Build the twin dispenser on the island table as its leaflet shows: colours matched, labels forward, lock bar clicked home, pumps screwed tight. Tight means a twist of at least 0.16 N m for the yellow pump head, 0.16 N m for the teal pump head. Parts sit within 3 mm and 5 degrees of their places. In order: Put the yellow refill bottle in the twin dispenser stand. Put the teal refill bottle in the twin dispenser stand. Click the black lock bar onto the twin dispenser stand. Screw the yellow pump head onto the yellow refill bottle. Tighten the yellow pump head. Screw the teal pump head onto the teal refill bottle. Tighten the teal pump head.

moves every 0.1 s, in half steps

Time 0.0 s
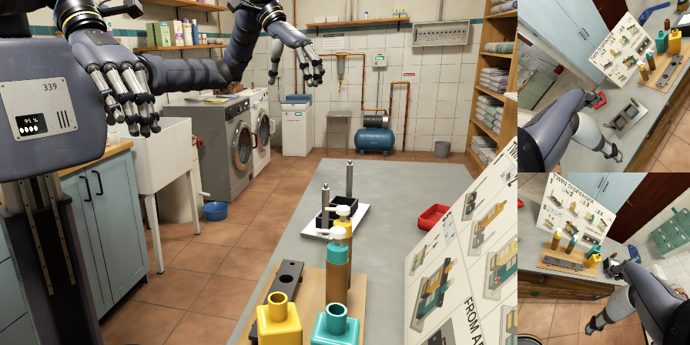C519 R450525386500600500574500433096t515488623i521606624m504606625r487607622l472604602e382483339 L518520470500600500426500567096t515512623i521394624m504394625r487393622l472396602e474519545

hold
B502500504
B506500514
B512500528
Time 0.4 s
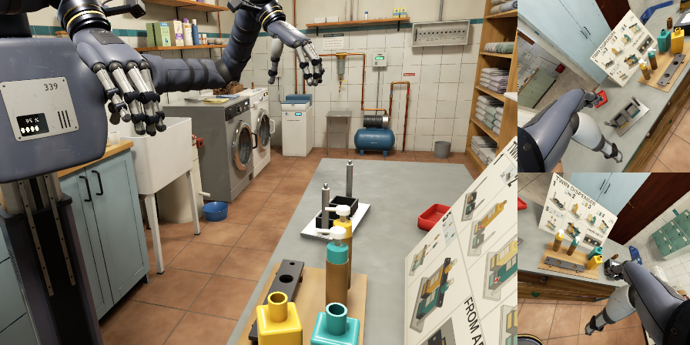C519 R453525387500600500576500435096t515488623i521606624m504606625r487607622l472604602e385483338 L518520473500600500424500565096t515512623i521394624m504394625r487393622l472396602e474519546

L504502501 B517501542
R506502501 L505502503 B522501554
L503502503 B526501561
R503500503 B528502567
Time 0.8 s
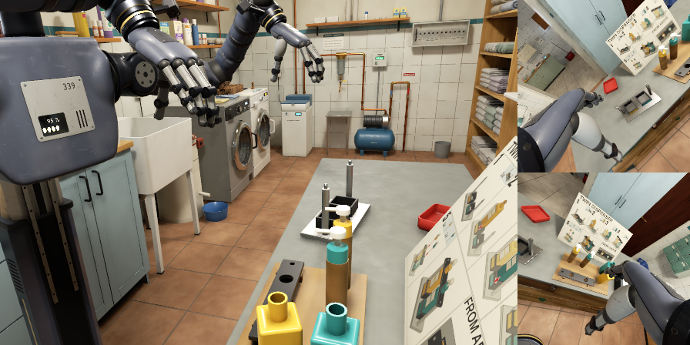C519 R472525397500600500586500449096t515488623i521606624m504606625r487607622l472604602e410483337 L522520492500600500414500551096t515512623i521394624m504394625r487393622l472396602e466520556

L500500500 B530502573
B530502572
B530502569
B528502566
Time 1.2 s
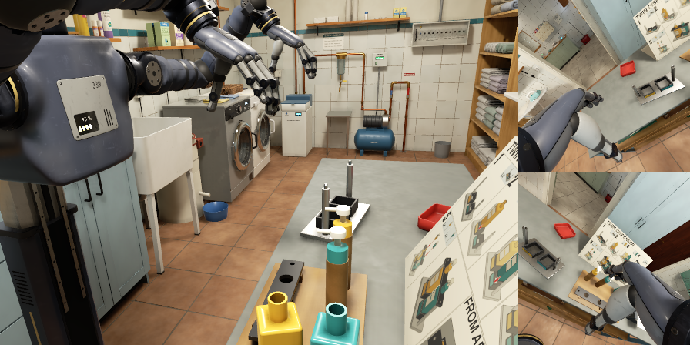C519 R493525414500600500595500469096t515488623i521606624m504606625r487607622l472604602e446482342 L521520518500600500405500531096t515512623i521394624m504394625r487393622l472396602e452520568

B524502558
B520501547
B515501534
R495498497 L497498497 B509501522
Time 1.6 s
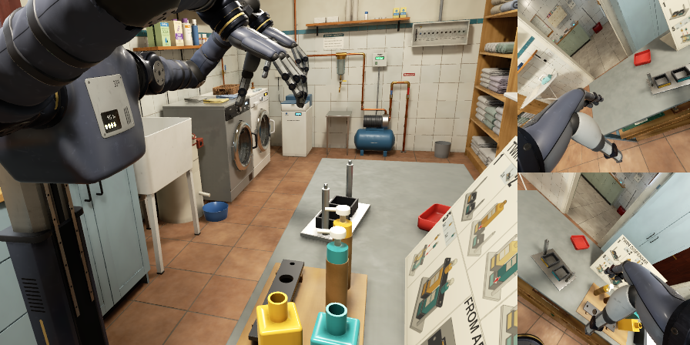C519 R504525427500600500598500482096t515488623i521606624m504606625r487607622l472604602e470482350 L518520534500600500402500518096t515512623i521394624m504394625r487393622l472396602e442520574

R497498495 B504500510
R497498495 L499498496
L499498496
hold
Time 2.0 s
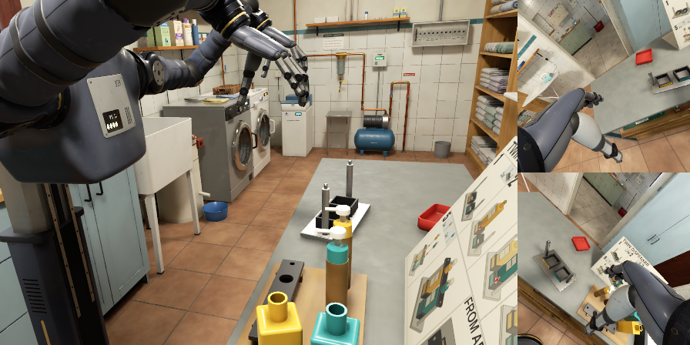C519 R505525427500600500598500483096t515488623i521606624m504606625r487607622l472604602e472483351 L517520534500600500402500517096t515512623i521394624m504394625r487393622l472396602e441519575

hold
hold
R500508484500506500500t500508501i500492501m500492500r500492500l500494503
R497514464500514500500t500512501i500488501m500488500r500488500l500491505
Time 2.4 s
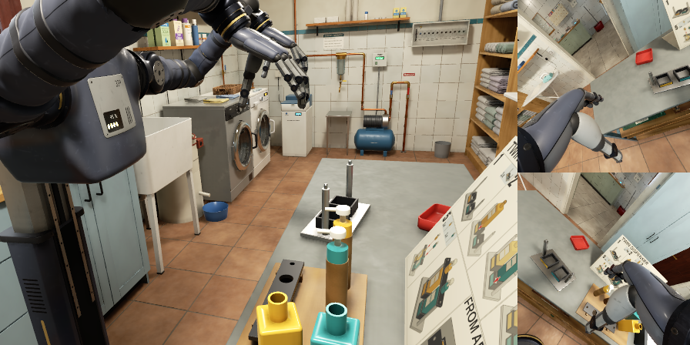C519 R505526425500600500598500479094t515492624i521601625m504602625r488602622l472601604e472483350 L517520534500600500402500517096t515512623i521394624m504394625r487393622l472396602e441519575

R496522441500520500500t500511501i500487501m500488500r500488500
R499530426500526500500t500512500i500489500m500488500r500488500l501494503
R498536416500532500500t500512500i500489500m500488500r500488500l501492503e469502448
R498540408500534500500t500512500i500489500m500488500r500488500l501490502e458490446
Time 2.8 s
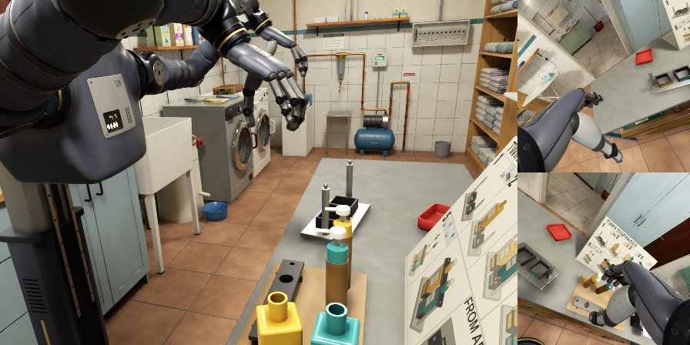C519 R504533408500600500591500459063t515507624i521585626m504586625r488586622l473591608e467485340 L518520534500600500402500517096t515512623i521394624m504394625r487393622l472396602e441519575

R496538406500534500500t500512500i500489500m500488500r500488500l500489501
R496538406500534500500t500501500i500500499m500499500r500494500l500492500
R498540406498536500500t500508499i500497499m500498499r500495500l500493500
R500542405498536500500t500501500i500496500m500496500r500497500l500497500
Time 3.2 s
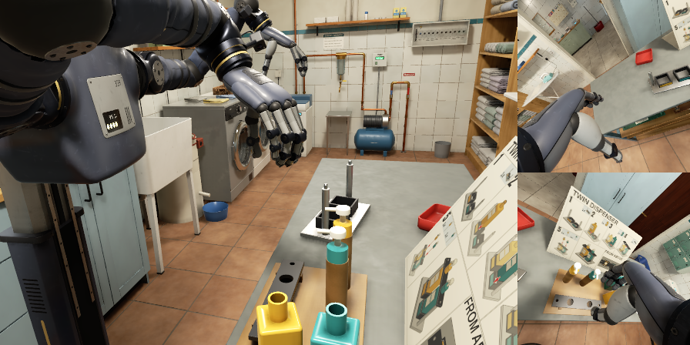C519 R504542387500600500577500436049t515516624i521580625m504580625r488577622l473580609e459489328 L517520534500600500402500517096t515512623i521394624m504394625r487393622l472396602e441519575

R498540408498534500500t500504500i500495500m500495500r500497500l500496500e460522452
R496540406500534500500t500502500i500496500m500496500
R496538406500536500500t500509499i500497500
R498540406498536500500t501519497i500492499m500496499
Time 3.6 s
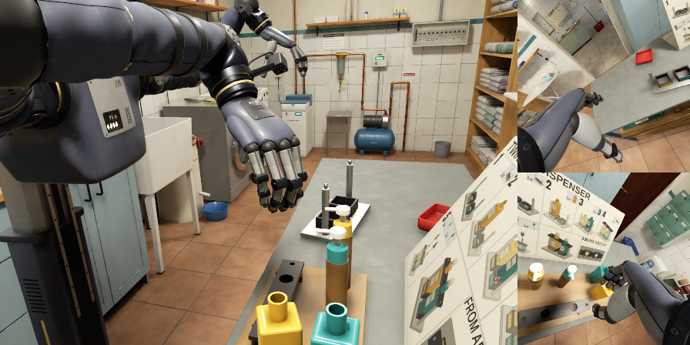C519 R503551366500600501557500418038t515522624i521574625m504575625r488575622l473577609e450496318 L517520534500600500402500517096t515512623i521394624m504394625r487393622l472396602e441519575

R500540407498534500500t500502500i500499500m500499500
R498540408500534500500t500494501i500502500e458522469
R498536416500532500500i500504501
R497530427498528500500
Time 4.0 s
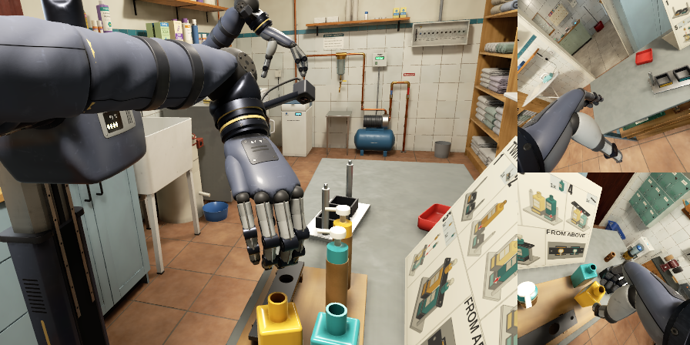C519 R503559347500600501535501406039t515520624i521574625m504574625r488575622l473577609e441501311 L517520534500600500402500517096t515512623i521394624m504394625r487393622l472396602e441519575

R497524445498520500500
R499516463500514500500
R500506482
R501500494
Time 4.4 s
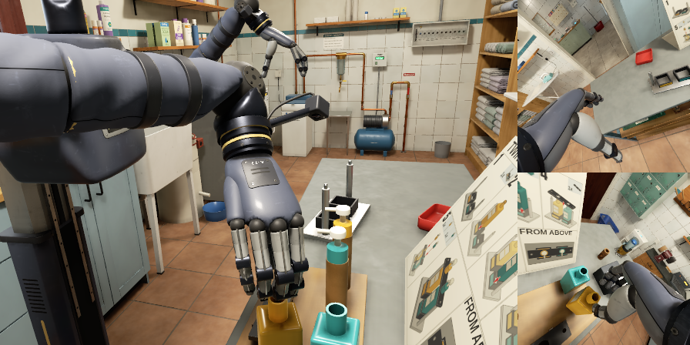C519 R502562340500600501527501404040t515519624i521574626m504574625r488575622l473577609e438504309 L517520534500600500402500517096t515512623i521394624m504394625r487393622l472396602e441519575

R500500500
hold
R500502502
R500512500500502500500
R500524500
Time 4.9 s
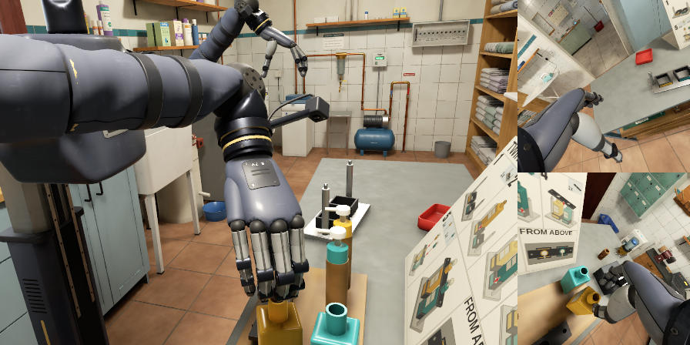C519 R502563340500600500526500404040t515519624i521574626m504574625r488575622l473577609e438504309 L517520534500600500402500517096t515512623i521394624m504394625r487393622l472396602e441519575

R500534500
R500536500
R500532500e504506501
R500526500500500498500
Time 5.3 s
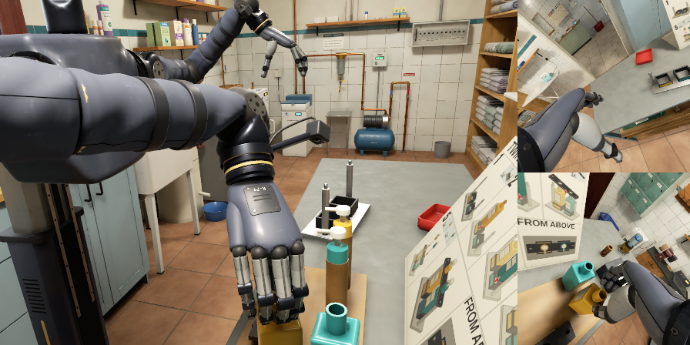C519 R503571340500600500526500403040t515519624i521574626m504574625r488575622l473577609e439507309 L517520534500600500402500517096t515512623i521394624m504394625r487393622l472396602e441519575

R500514500
hold
hold
Rt500505500i500495500m500496500r500495500l500496500
Rt500513500i500487500m500489500r500488500l500488500
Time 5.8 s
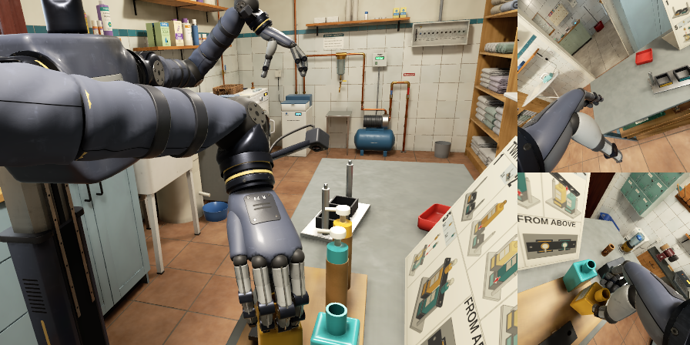C519 R503572340500600500526500404039t515520624i521573626m504574625r488574622l473576609e439507310 L517520534500600500402500517096t515512623i521394624m504394625r487393622l472396602e441519575

Rm500489500r500488500l500488500
Rt500511500i500491500m500488500r500489500l500489500
Rt500503500i500494500m500495500l500495500
Rt500501499i500498499m500501500r500495500l500495500
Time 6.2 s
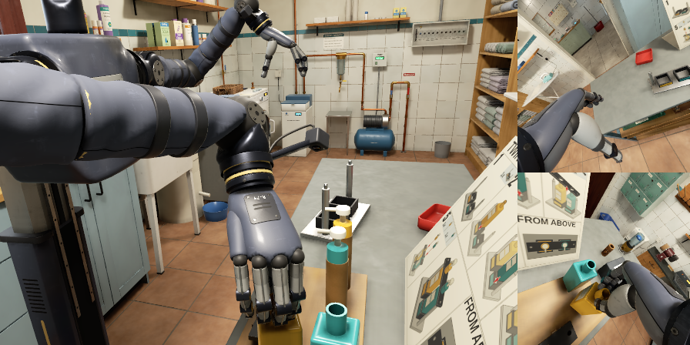C519 R503572340501600500526500403017t515530625i521562626m504563626r488560622l472562609e439507310 L517520534500600500402500517096t515512623i521394624m504394625r487393622l472396602e441519575

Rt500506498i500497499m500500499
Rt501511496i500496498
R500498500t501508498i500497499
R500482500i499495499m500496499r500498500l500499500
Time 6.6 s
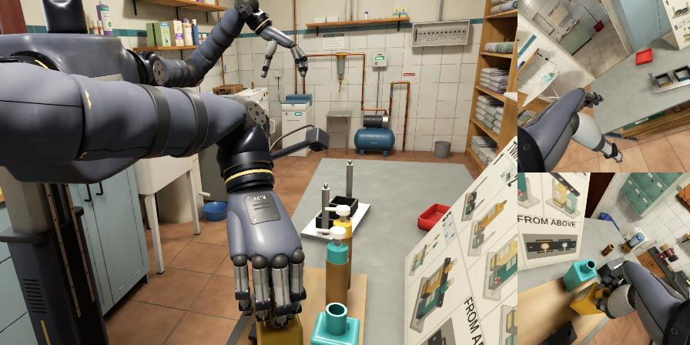C519 R503572340500600500526500403016t515532624i521561626m504564626r488558622l472559609e439507310 L517520534500600500402500517096t515512623i521394624m504394625r487393622l472396602e441519575

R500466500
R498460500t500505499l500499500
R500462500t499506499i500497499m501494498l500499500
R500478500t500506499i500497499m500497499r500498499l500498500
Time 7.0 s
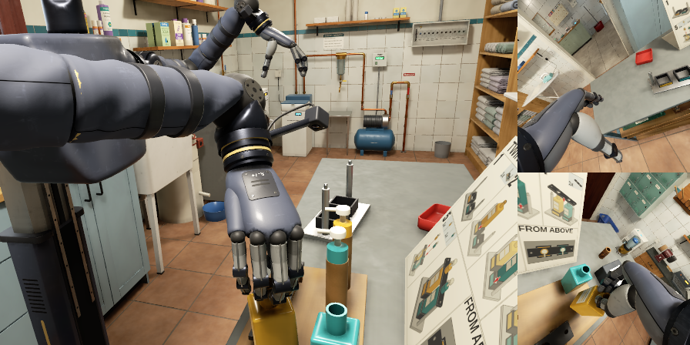C519 R503565340501600500526500404008t516535623i520556625m504562625r488556622l472558609e438505309 L517520534500600500402500517096t515512623i521394624m504394625r487393622l472396602e441519575

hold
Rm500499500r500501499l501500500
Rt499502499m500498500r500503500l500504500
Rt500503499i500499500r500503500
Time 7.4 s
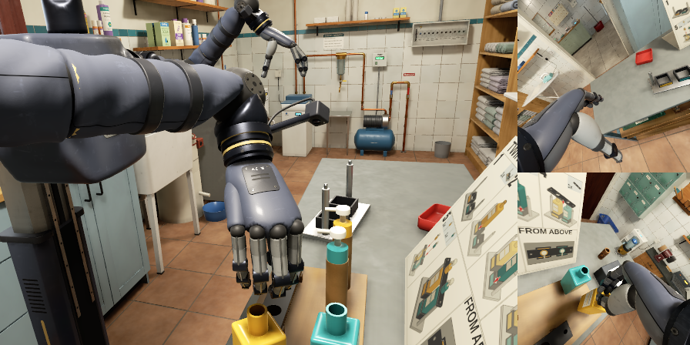C519 R503564340500600500526500403002t516540622i520554624m504559625r487556621l473558609e438505309 L517520534500600500402500517096t515512623i521394624m504394625r487393622l472396602e441519575

Rt499495502i501504502m500499501r500503501
Rt499496502i500503501m500501501
R493500496t499493502i500505501m500504501r500504501l500503500
R485500489t500489501i500510500m500510500r500510500l500509500
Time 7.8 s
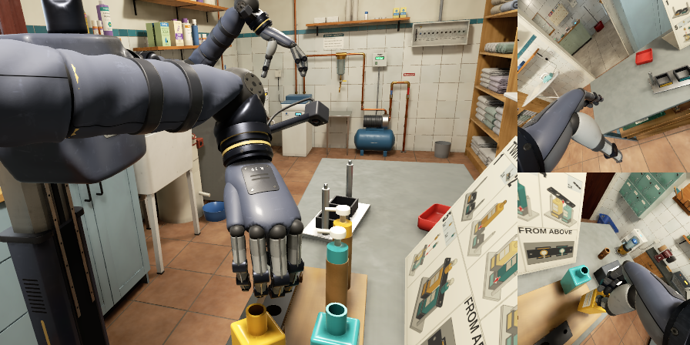C519 R502564340500600500526500404007t515536624i521558625m504560626r487560622l472561609e437505309 L517520534500600500402500517096t515512623i521394624m504394625r487393622l472396602e441519575

R480498484t500484501i500516501m500514500l500513500
R477498483t500486500i500514500m500512500r500510499l500511500
R480500484r500508500l500508500
R482502486
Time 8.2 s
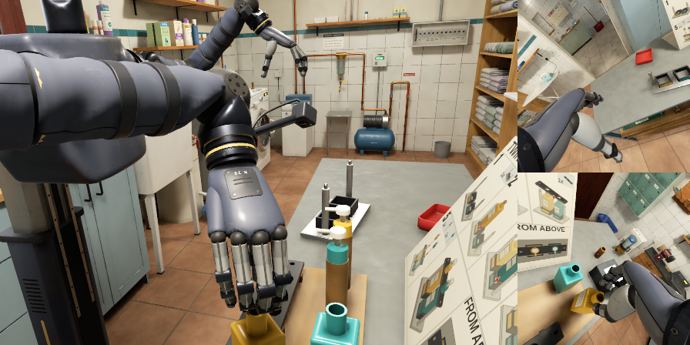C519 R498564336501600500526500404038t515521625i521573625m504574626r487572621l472575609e432505306 L517520534500600500402500517096t515512623i521394624m504394625r487393622l472396602e441519575

R487500491499500502500
hold
hold
R500518500502500500500
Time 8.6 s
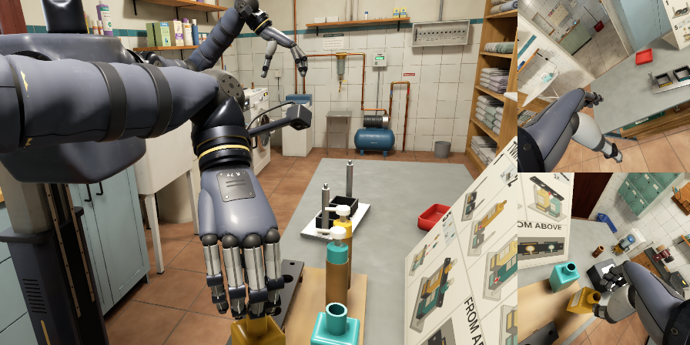C519 R496564335500600499526500404040t515520624i521574625m504574626r487574622l472577609e430506306 L517520534500600500402500517096t515512623i521394624m504394625r487393622l472396602e441519575

R502536500e502508500
R502542500e509506504
R500536500
R500520500
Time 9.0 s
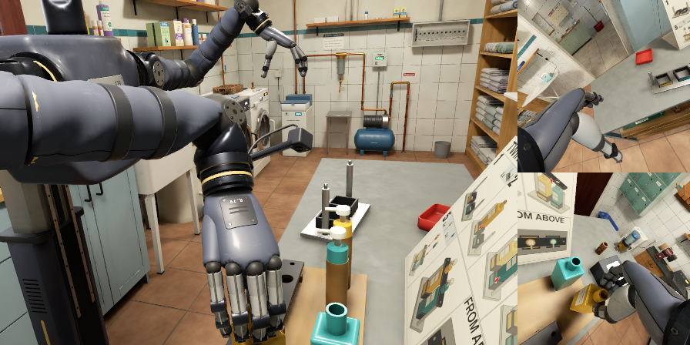C519 R496572335500600500526500404040t515520624i521574625m504574626r487574622l472577609e431507306 L517520534500600500402500517096t515512623i521394624m504394625r487393622l472396602e441519575

hold
hold
Rt500505500i500496500m500495500r500495500l500496500
Rt500513500i500488500m500487500r500488500l500488500
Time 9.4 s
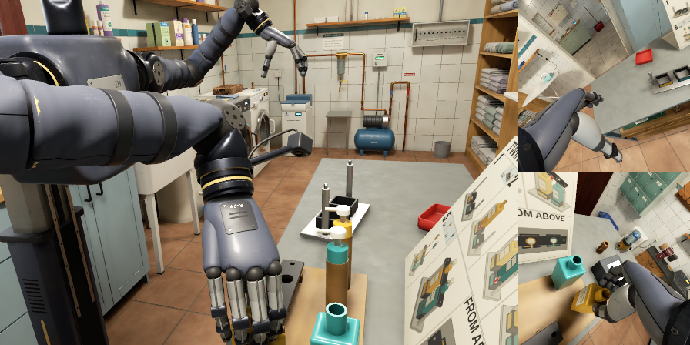C519 R496572335500600500526500404035t515522624i521572625m504572626r487572622l472575609e431508306 L517520534500600500402500517096t515512623i521394624m504394625r487393622l472396602e441519575

Ri500488500m500487500r500487500
Rt500511500i500488500r500492500l501489500
Rt501503499i500498499m500499499r500495500
Rt501507497i500498498m500498498
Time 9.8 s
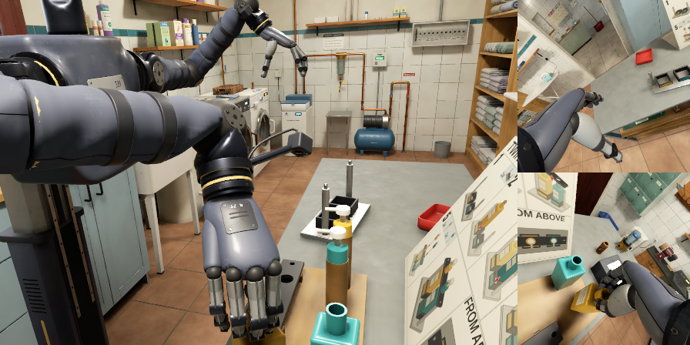C519 R496572335500600500526500404018t515530625i521562625m504563626r487561622l473562609e431508306 L517520534500600500402500517096t515512623i521394624m504394625r487393622l472396602e441519575

R500498500
R500482500t500507498i500497499m500497499r500498500l500499500
R500464500l500498500
R498460500m501496499
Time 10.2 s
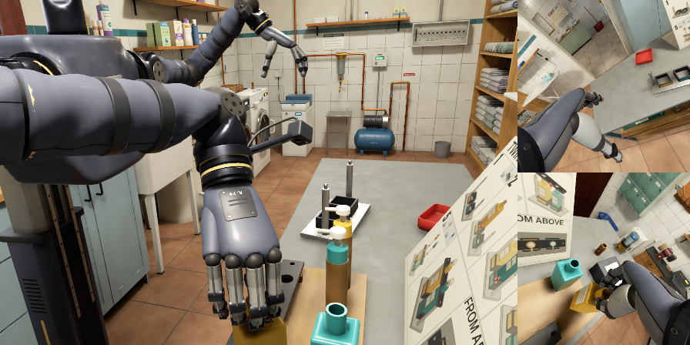C519 R496568335500600500526500404017t515532624i521563625m504564625r487558622l473560609e431507306 L517520534500600500402500517096t515512623i521394624m504394625r487393622l472396602e441519575

R498464500l500499500
R500478500
hold
hold
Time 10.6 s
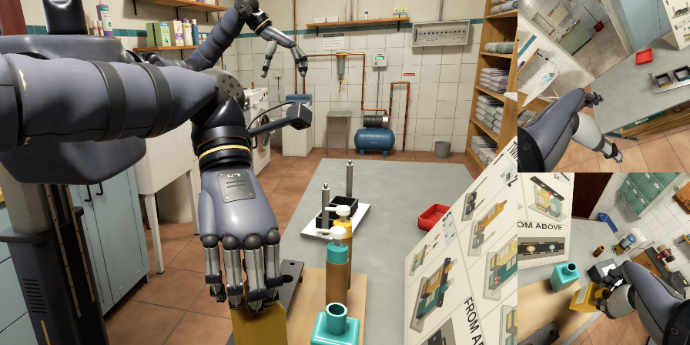C519 R496564335500600500526500404017t515531624i521563625m504563626r487558622l473560609e430505306 L517520534500600500402500517096t515512623i521394624m504394625r487393622l472396602e441519575

hold
R492482500
R485464508500496500500
R489456533500484500500
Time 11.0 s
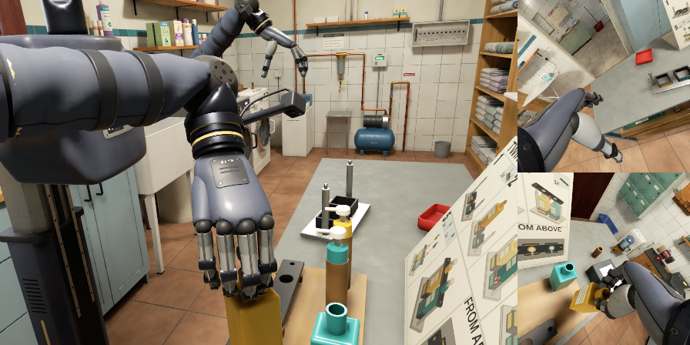C519 R494559337500600500529500404017t515531624i521563625m504563626r487558622l473560609e428505306 L517520534500600500402500517096t515512623i521394624m504394625r487393622l472396602e441519575

R499456564500470500500e519474510
R513464589498460500500e542470519
R522472602498456500500e556472528
R525476605500454500500e557474532
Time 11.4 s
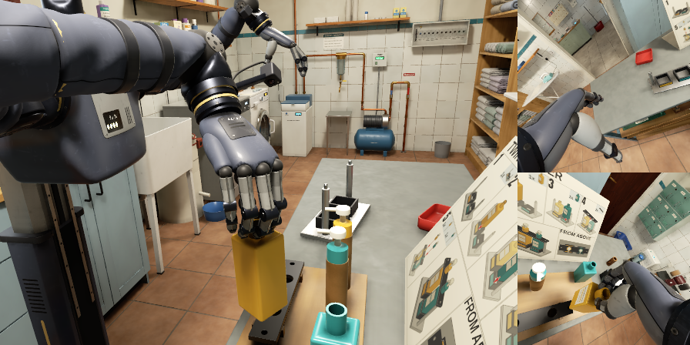C519 R498551356500600499557499418017t515531624i521563625m504563626r487558622l473560609e437499310 L517520534500600500402500517096t515512623i521394624m504394625r487393622l472396602e441519575

R525474603500452502500e555474534
R523474604500452502500t500507498e556476538
R525476603500452500500t500508498i500496499e555478542
R527476603500452500500t500510497i500495499m500495498e552478545
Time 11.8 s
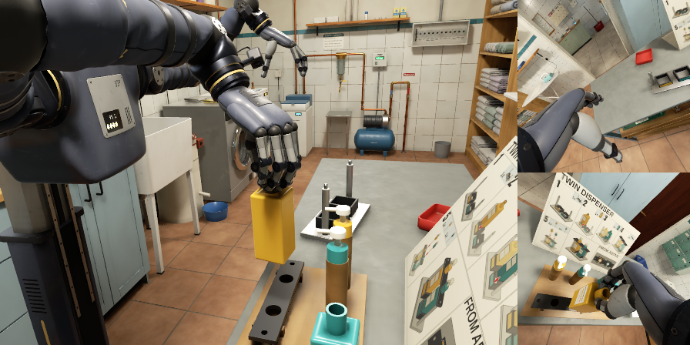C519 R503546379499600498583500444016t515532624i521563625m504563626r487558622l473560609e450493318 L517520534500600500402500517096t515512623i521394624m504394625r487393622l472396602e441519575

R531476602500452500500e548478546
R534474601502452500500t500509498
R536474600502454500500
R540476597500454500500
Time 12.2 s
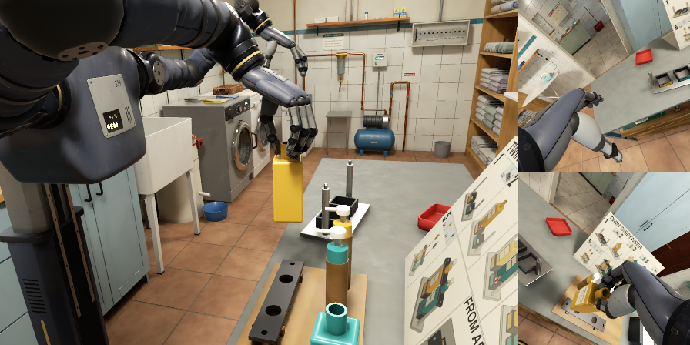C519 R511540402499600498597500477016t515532624i521562625m504563625r487558622l473560609e461489329 L517520534500600500402500517096t515512623i521394624m504394625r487393622l472396602e441519575

R542476597500452498500
R546476596501452498500e537494553
R550476595502454500500e536494555
R551474593502454500500e534498558
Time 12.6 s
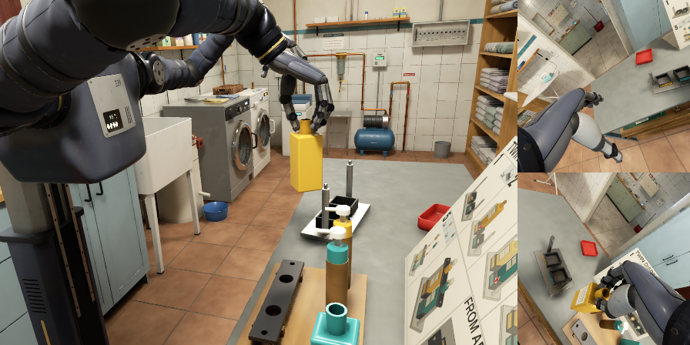C519 R521535423500600498599500513016t515532624i521562625m504563625r487558622l473560609e470488342 L517520534500600500402500517096t515512623i521394624m504394625r487393622l472396602e441519575

R554476590500454498500
R558476589500454498500
R558476589502454500500
R558476589501454498500
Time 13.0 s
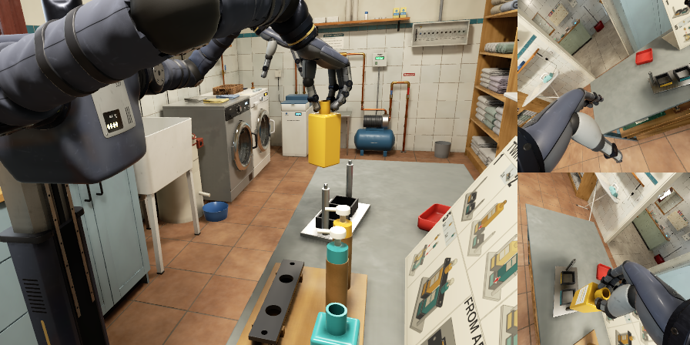C519 R533530443501600497588500547016t515532624i521562625m504563625r487558622l473560609e478490357 L517520534500600500402500517096t515512623i521394624m504394625r487393622l472396602e441519575

R560476588501454498500
R560480588501454498500e523514597
R557488583500456498500e512502602
R544518563500466498500e510516584
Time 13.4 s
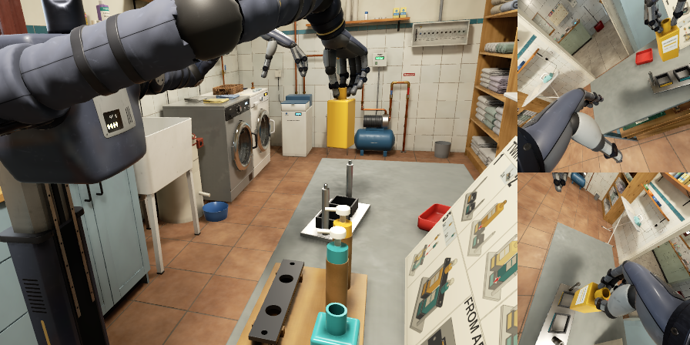C519 R546527463503600497568500574016t515532624i521562625m504563625r487558622l473560609e483492379 L517520534500600500402500517096t515512623i521394624m504394625r487393622l472396602e441519575

R530548540501478498500e507532548
R516556515502490500500
R506544501
R501524496t500508498i499496499
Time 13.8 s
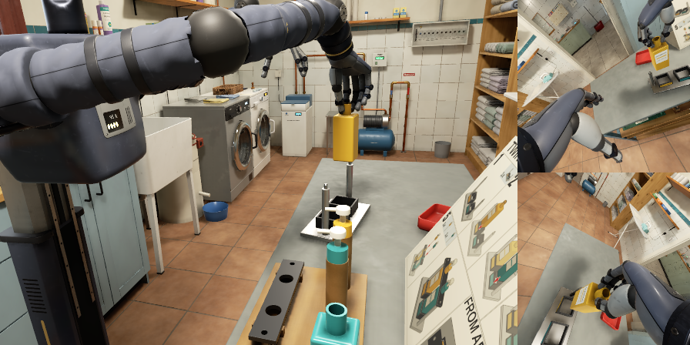C519 R549537466503600498562500578016t515532624i521562625m504563625r487558622l473560609e484499386 L518520534500600500402500517096t515512623i521394624m504394625r487393622l472396602e441519575

Rt500506498i499497499m500496498
hold
Rm500496499
R500502500
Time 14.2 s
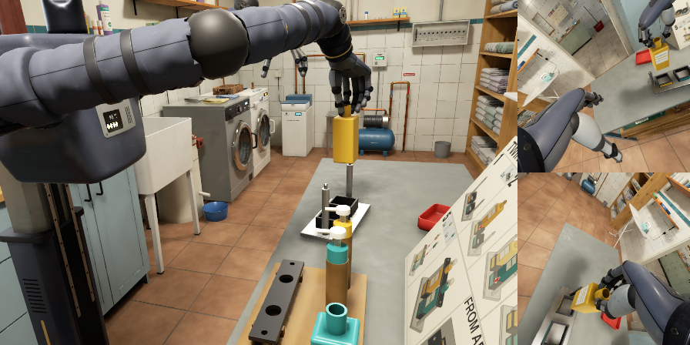C519 R549538466503600498562500578016t515531624i521562625m504563625r487558622l473560609e484499385 L517520534500600500402500517096t515512623i521394624m504394625r487393622l472396602e441519575

R500514498503500503500
R498532499504500507500
R500552498
R500568500
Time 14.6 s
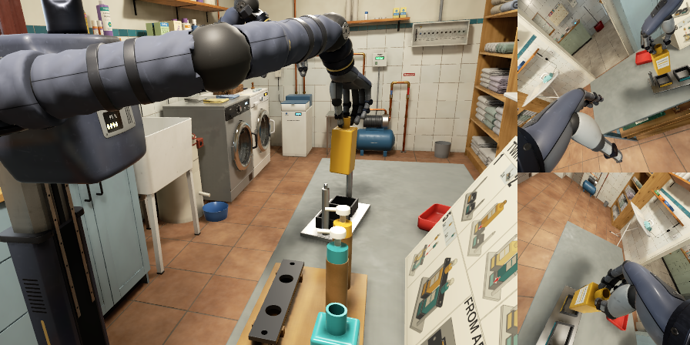C519 R548546466500600500562500578016t515531624i521562625m504563626r487558622l473560609e485504385 L517520534500600500402500517096t515512623i521394624m504394625r487393622l472396602e441519575

R500576498
R500574498e503532495
R500560498
R500542500
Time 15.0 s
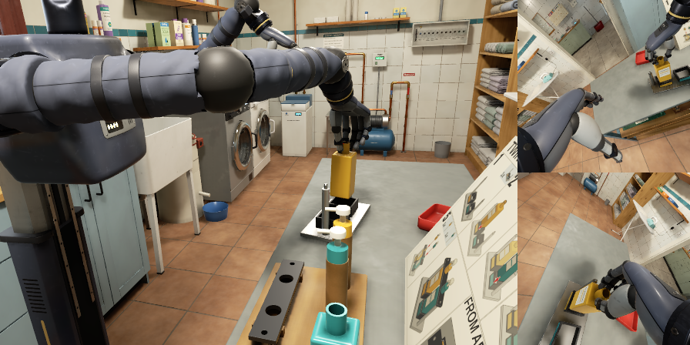C519 R548561466500600500562500578016t515531624i521562625m504563626r487558622l473560609e486511383 L517520534500600500402500517096t515512623i521394624m504394625r487393622l472396602e441519575

R498522500
hold
hold
hold
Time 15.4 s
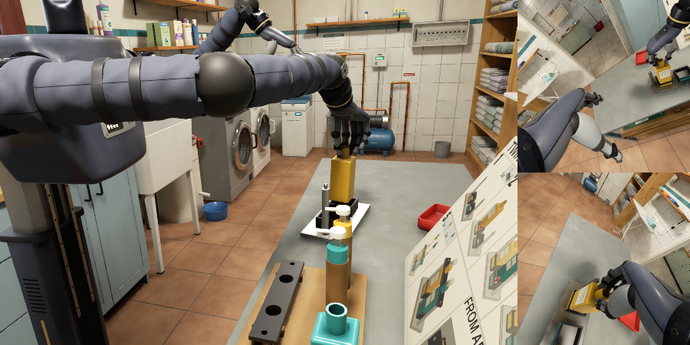C519 R548563466500600500562500578016t515531624i521562625m504563626r487558622l473560609e486513383 L517520534500600500402500517096t515512623i521394624m504394625r487393622l472396602e441519575

hold
hold
R501498498
hold
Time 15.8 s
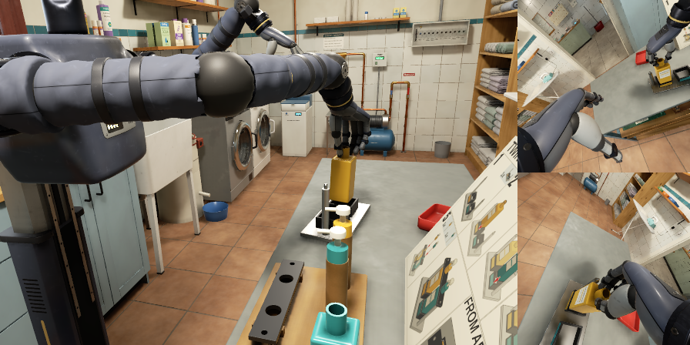C519 R549563466500600500562500578016t515531624i521562625m504563626r487558622l473560609e486513383 L517520534500600500402500517096t515512623i521394624m504394625r487393622l472396602e441519575

hold
hold
R498504500499502496500
R496510501499500494500
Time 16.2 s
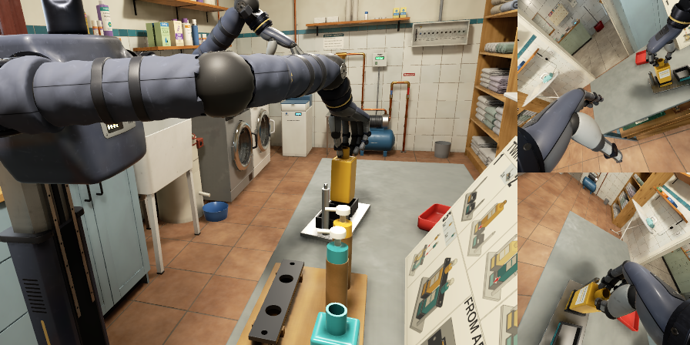C519 R548564466502600499563499578016t515531624i521562625m504563626r487558622l473560609e486513383 L517520534500600500402500517096t515512623i521394624m504394625r487393622l472396602e441519575

R498514499
R500514498500500498500
R500510500
hold
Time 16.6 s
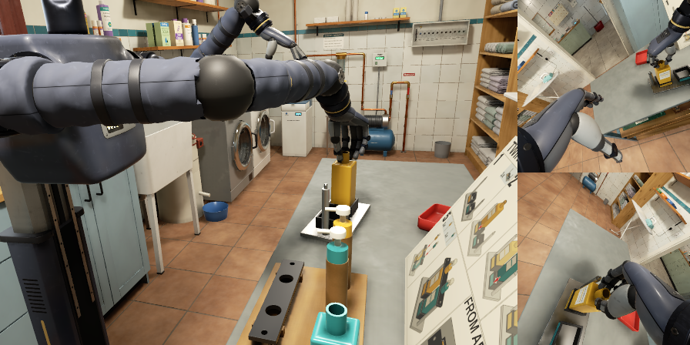C519 R548566466503600499563499578016t515531624i521562625m504563626r487558622l473560609e486514382 L517520534500600500402500517096t515512623i521394624m504394625r487393622l472396602e441519575

hold
hold
R500510500
R500520498
R500524498
